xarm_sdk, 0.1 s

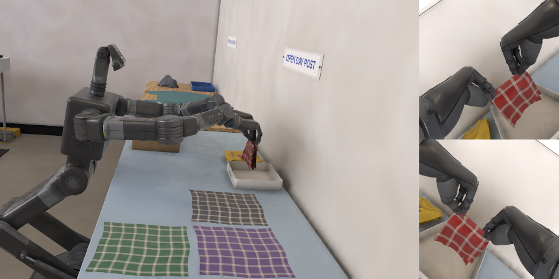R 741 -51 211, 42 20 -88, 85 24 46, 0, tips 14 41 125, 22 52 126, 3 51 125, -12 47 122, -28 48 109. L 741 44 211, 42 -20 -89, -85 24 -46, 0, tips 16 -40 124, 21 -53 126, 5 -51 125, -13 -47 122, -28 -48 110. Base. Camera 329 -1673 674, 12 95 -28, 99 -10 10
right.set_servo_cartesian([740.9, -51.2, 210.8, 152.4, -3.9, 108.0])
right.set_gripper_position(0)
right.move_thumb(14.0, 41.2, 124.7)
right.move_index(22.2, 51.8, 126.1)
right.move_middle(2.6, 51.0, 124.6)
right.move_ring(-12.1, 46.7, 121.6)
right.move_little(-28.1, 48.4, 109.1)
left.set_servo_cartesian([741.2, 43.9, 211.1, -152.6, -4.1, -108.0])
left.set_gripper_position(0)
left.move_thumb(16.0, -40.1, 124.1)
left.move_index(20.8, -53.4, 126.5)
left.move_middle(4.7, -50.8, 124.5)
left.move_ring(-12.6, -46.9, 121.9)
left.move_little(-28.0, -48.4, 109.5)
base.move(0.0, 0.0, 0.0)

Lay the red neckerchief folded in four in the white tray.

right.set_servo_cartesian([775.3, -52.3, 206.0, 148.6, -2.7, 107.7])
right.move_thumb(20.0, 77.1, 105.7)
right.move_index(18.4, 28.9, 115.1)
right.move_middle(4.3, 42.5, 120.2)
right.move_ring(-12.2, 47.5, 121.7)
right.move_little(-28.0, 48.4, 109.1)
left.set_servo_cartesian([775.6, 44.9, 206.3, -148.4, -2.7, -108.2])
left.move_thumb(20.0, -73.8, 106.2)
left.move_index(19.0, -30.5, 115.9)
left.move_middle(4.9, -43.3, 120.5)
left.move_little(-27.9, -48.4, 109.5)
base.move(-0.1, -0.2, 0.0)
